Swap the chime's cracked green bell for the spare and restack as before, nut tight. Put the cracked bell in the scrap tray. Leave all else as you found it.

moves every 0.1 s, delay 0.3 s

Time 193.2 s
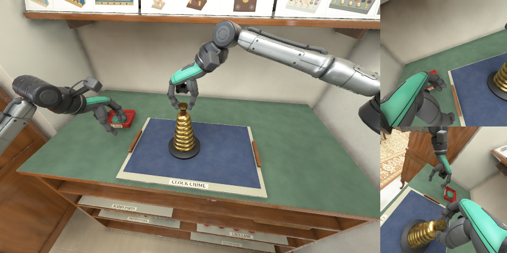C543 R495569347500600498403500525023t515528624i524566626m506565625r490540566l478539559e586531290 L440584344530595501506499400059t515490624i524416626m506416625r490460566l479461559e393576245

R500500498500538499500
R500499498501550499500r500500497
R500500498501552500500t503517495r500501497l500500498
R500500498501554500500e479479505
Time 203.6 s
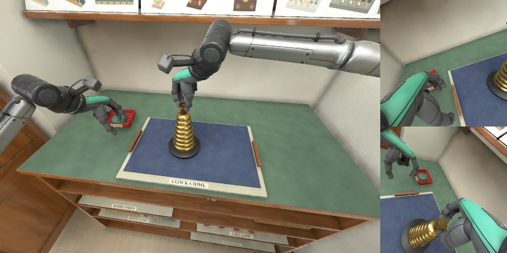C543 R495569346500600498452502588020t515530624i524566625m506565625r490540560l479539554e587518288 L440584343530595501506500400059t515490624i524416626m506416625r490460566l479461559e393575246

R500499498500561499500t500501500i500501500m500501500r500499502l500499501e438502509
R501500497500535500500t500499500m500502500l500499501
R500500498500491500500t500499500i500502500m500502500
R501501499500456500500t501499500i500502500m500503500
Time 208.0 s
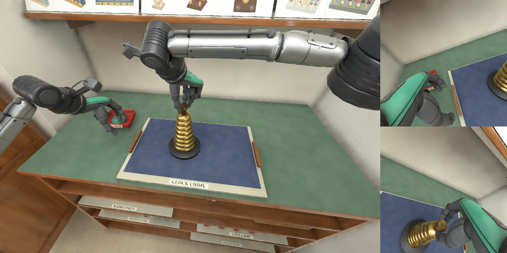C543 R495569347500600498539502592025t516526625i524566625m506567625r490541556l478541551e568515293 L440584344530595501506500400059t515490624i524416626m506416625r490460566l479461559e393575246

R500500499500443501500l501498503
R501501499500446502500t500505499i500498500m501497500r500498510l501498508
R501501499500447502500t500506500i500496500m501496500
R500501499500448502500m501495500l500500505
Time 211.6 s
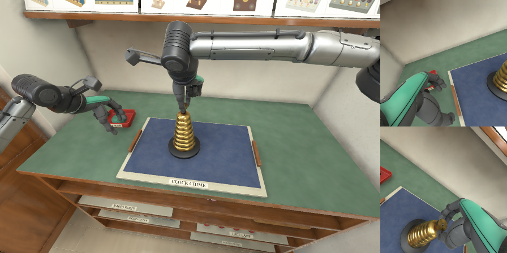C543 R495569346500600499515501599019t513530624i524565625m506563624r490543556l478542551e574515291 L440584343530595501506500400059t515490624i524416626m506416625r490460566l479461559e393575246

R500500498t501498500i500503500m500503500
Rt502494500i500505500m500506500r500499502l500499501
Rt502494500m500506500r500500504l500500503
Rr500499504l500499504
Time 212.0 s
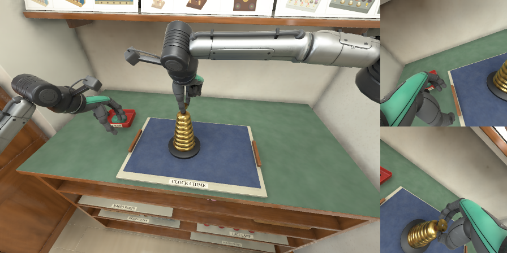C543 R495569346500600499516501599024t512527624i524567625m506566625r490543556l478542551e574515291 L440584343530595501506500400059t515490624i524416626m506416625r490460566l479461559e393575246

Rt501499500r500497504l501497504
Rr500497504l501498505
Rr500499504
Rr500501504
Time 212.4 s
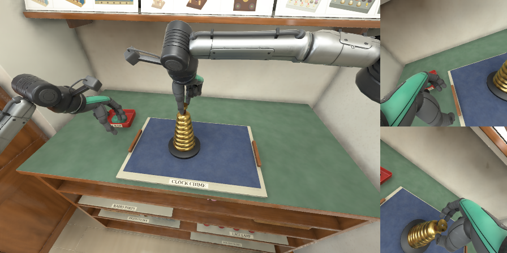C543 R495569346500600499516501599035t515522624i524571625m506572625r490542560l478541554e574515291 L440584343530595501506500400059t515490624i524416626m506416625r490460566l479461559e393575246

Rr500500502l500500502
Rr500500502
R500501498500499500500
R500500498500489500500
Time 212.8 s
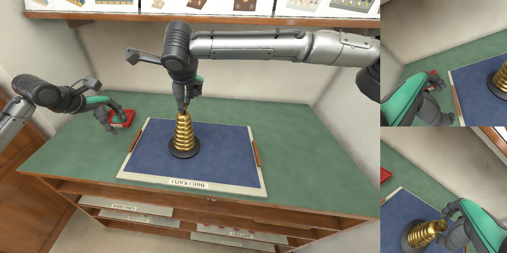C543 R495569346500600499516501599035t515522624i524572625m506572625r490541565l479539558e574515291 L440584343530595501506500400059t515490624i524416626m506416625r490460566l479461559e393575246

R500500498500475500500e514506498
R501499499500466500500
R501499499500463501500
R500499499500472501500
hold
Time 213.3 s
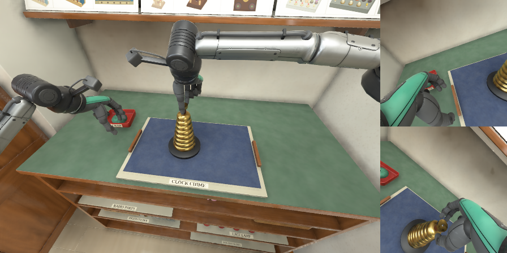C543 R495569346500600499500501600035t515522624i524572625m506572625r490540566l478539560e578515291 L440584343530595501506500400059t515490624i524416626m506416625r490460566l479461559e393575246

hold
hold
R500501498500500500500
hold
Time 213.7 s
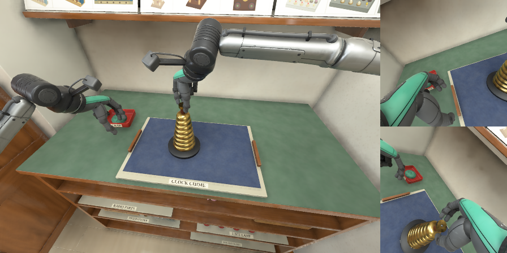C543 R495568346500600499464501593035t515522624i524572625m506572625r490540566l478539560e585518289 L440583343530595501506500400059t515490624i524416626m506416625r490460566l479461559e393575246

hold
R501501497
Rt500503500i500497500m501497500
Rt500509500i500491500m501492500
R500500498t500511500i500489500m500489500
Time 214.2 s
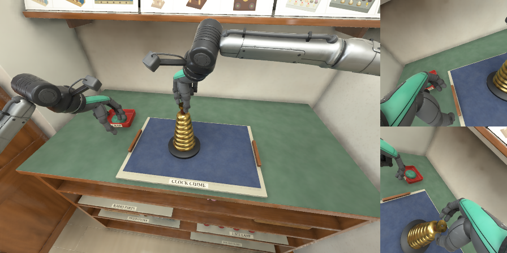C543 R495569346500600499464501593035t515522624i524572625m506572625r490540566l478539560e585518289 L440583343530595501506500400059t515490624i524416626m506416625r490460566l479461559e393575246

Rt500501500i499500500m500500501
Rt501513496i499495498m499496498r500500499l501500499
Rt503528489i498489495m499489494r500500497l501500497
Rt505537483i498482493m499483492
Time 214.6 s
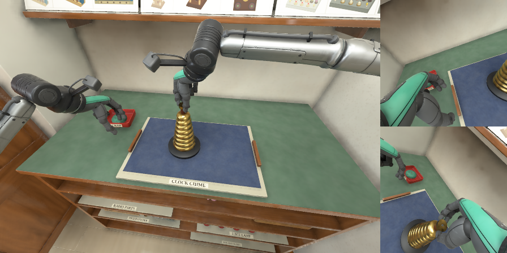C543 R495569346500600499464501593022t515528625i524564626m506565625r490540566l478539560e585518289 L440583343530595501506500400059t515490624i524416626m506416625r490460566l479461559e393575246

Rr500500497
Rt504535484i497482494m500482493r500500497l501500497
hold
Rr500500497
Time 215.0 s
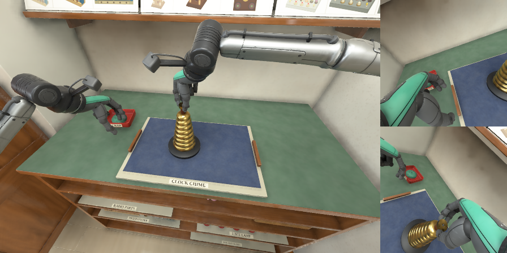C543 R495569346500600498464501593019t515531623i524564624m505565624r490540563l479539557e585518289 L440583343530595501506500400059t515490624i524416626m506416625r490460566l479461559e393575246

Rt504536483r500500497l500500498
hold
hold
R500500499500503500500m499483492r500501498l500501498
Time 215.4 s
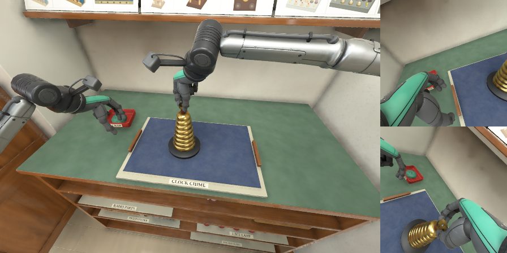C543 R495569346500600499464501593018t515530624i524563625m506565625r490540560l480539555e585518289 L440583343530595501506500400059t515490624i524416626m506416625r490460566l479461559e393575246

R500500498500507500500
R500500498500509500500
R501500498500510500500r499501499l500501499
R501500498500511500500
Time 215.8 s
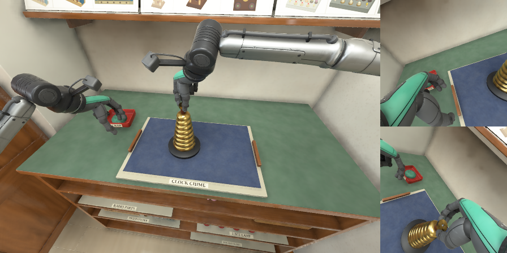C543 R495569346500600498466501594018t515530624i524563625m506565625r491540558l479540552e585518289 L440583343530595501506500400059t515490624i524416626m506416625r490460566l479461559e393575246

R501500498500511500500
R501500498500509500500m500481491r500502499l500501500
R501500498500506500500
R500500498500504500500
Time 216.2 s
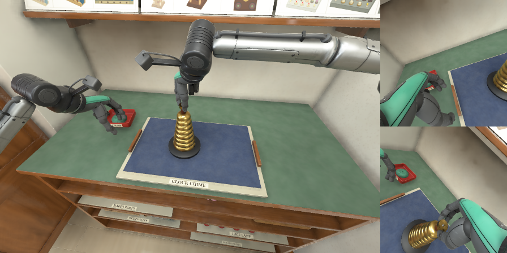C543 R495569346499600499479501598018t512531623i524563625m505566625r490541557l478541551e583517289 L440583343530595501506500400059t515490624i524416626m506416625r490460566l479461559e393575246

R501500498500504500500
R501500498500504500500t511536483
R500500498500504500500
R500500498499504500500
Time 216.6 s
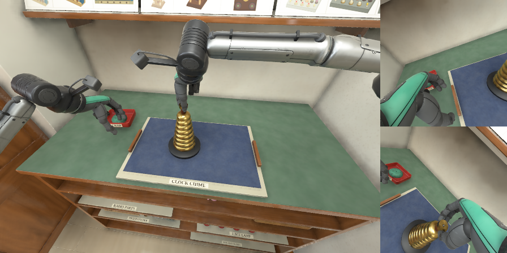C543 R495569346499600499487501599018t510531623i524562624m506566625r490543556l478542551e581517290 L440583343530595501506500400059t515490624i524416626m506416625r490460566l479461559e393575246

R500500498499504500500
R500500497500504500500
R500500497500504500500t513536483
R500500497500504500500
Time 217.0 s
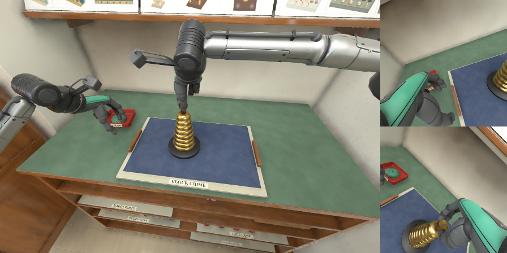C543 R495569346499600498492502600018t510531623i524562624m506566625r490543556l478542551e580517290 L440583343530595501506500400059t515490624i524416626m506416625r490460566l479461559e393575246

R501500498500500500500 L501500497
hold
hold
Rt514536483
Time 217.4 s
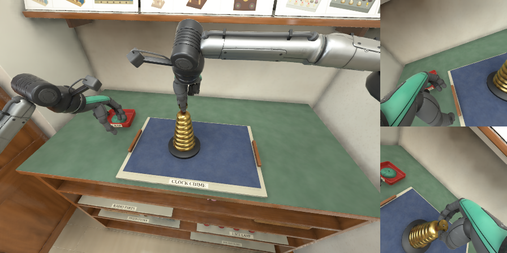C543 R494569346499600499497501600018t510531623i524562624m506567625r490543556l478542551e579516290 L440583343530595501506499400059t515490624i524416626m506416625r490460566l479461559e393575246

hold
hold
R501500498500504500500
R501501498500508500500
R500501498500511500500
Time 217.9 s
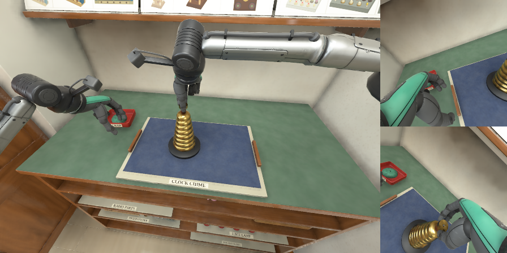C543 R495569346499600499495501600018t512531623i524562624m506566625r490543556l478542551e579517290 L440583343530595501506499400059t515490624i524416626m506416625r490460566l479461559e393575246

R500500497500511500500
R500500497500508500500
hold
hold
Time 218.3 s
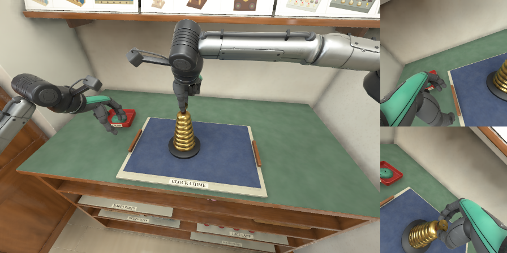C543 R495569346499600499503501600018t513531624i524562625m506566625r490543556l478542551e577516291 L440583343530595501506500400059t515490624i524416626m506416625r490460566l479461559e393575246

hold
R501500498500504500500
R500500498500508500500t513536482i496483493
R500500498500508500500
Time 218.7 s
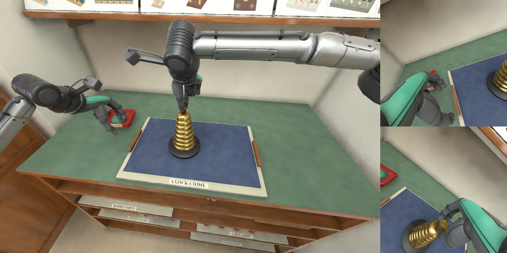C543 R495569346499600499509501600018t513531623i525562625m506567625r490543556l478542551e576516291 L440583343530595501506499400059t515490624i524416626m506416625r490460566l479461559e393575246

hold
hold
Rt512531486i497485494m500482492
Rt505514496i498494498m500492497
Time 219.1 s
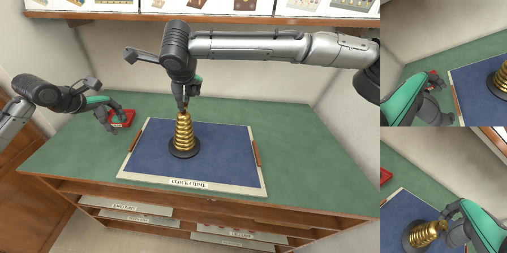C543 R494569346499600499516501599018t513531623i524562625m506567625r490543556l478542551e574516292 L440583343530595501506499400059t515490624i524416626m506416625r490460566l479461559e393575246

Rt500499500i500501500m500501500
Rt500499500
Rt500498500i500502500m500501500
R501501498t501498500i500502500m500501500
Rt501496500i500504500m500504500
Rt502491500i499509500m500508500r500499502l500500503
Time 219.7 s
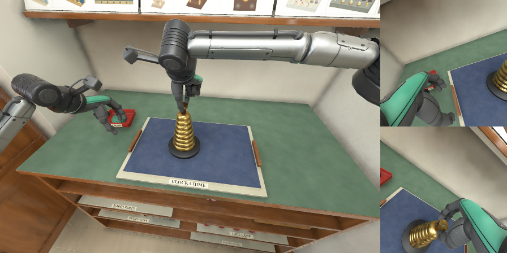C543 R494569346499600499517501599022t513529624i525564625m506569625r490543556l478542551e574516292 L440583343530595501506500400059t515490624i524416626m506416625r490460566l479461559e393575246

Rt501493500i499510500m500506500r500498506l501498505
Ri499506501m500502500r500498504l500499503
Ri499501501m501498500r500498506l501498505
Rt501499501i500498500r500499505
